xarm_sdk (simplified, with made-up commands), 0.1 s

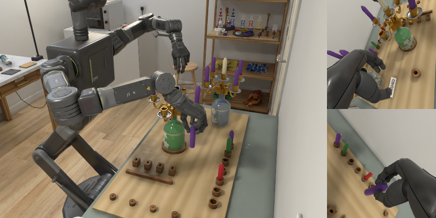R 592 -214 1022, 0 3 -100, 93 36 1, 13, tips 15 31 124, 24 58 125, 6 60 125, -10 42 56, -22 42 51. L 378 257 1056, 0 0 -100, -64 77 0, 45, tips 15 -16 124, 24 -76 125, 6 -77 125, -10 -40 66, -22 -39 59. Base. Camera 805 -1046 1571, -32 82 -48, 93 36 -2
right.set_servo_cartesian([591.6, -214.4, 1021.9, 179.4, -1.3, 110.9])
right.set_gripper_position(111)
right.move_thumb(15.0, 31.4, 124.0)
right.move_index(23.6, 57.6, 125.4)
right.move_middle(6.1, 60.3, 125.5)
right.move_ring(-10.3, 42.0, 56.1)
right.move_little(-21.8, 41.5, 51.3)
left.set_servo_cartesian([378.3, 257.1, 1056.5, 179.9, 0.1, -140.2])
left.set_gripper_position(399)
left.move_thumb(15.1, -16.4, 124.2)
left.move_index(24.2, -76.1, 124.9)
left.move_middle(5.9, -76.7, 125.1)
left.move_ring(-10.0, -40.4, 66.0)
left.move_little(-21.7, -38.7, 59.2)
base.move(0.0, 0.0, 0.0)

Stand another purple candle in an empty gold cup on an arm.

right.set_servo_cartesian([547.1, -183.3, 1070.9, 179.3, -2.3, 110.8])
right.set_gripper_position(0)
right.move_thumb(16.2, 43.6, 120.7)
right.move_index(23.0, 50.7, 123.3)
right.move_middle(5.6, 54.9, 122.7)
right.move_ring(-10.2, 43.5, 55.5)
right.move_little(-21.7, 42.1, 50.7)
left.set_servo_cartesian([378.1, 256.8, 1056.5, 180.0, 0.1, -140.2])
left.set_gripper_position(398)
left.move_thumb(15.3, -16.4, 124.3)
left.move_index(24.2, -75.9, 124.8)
left.move_middle(5.8, -76.9, 125.1)
left.move_ring(-10.0, -40.2, 65.4)
left.move_little(-21.0, -38.6, 58.8)
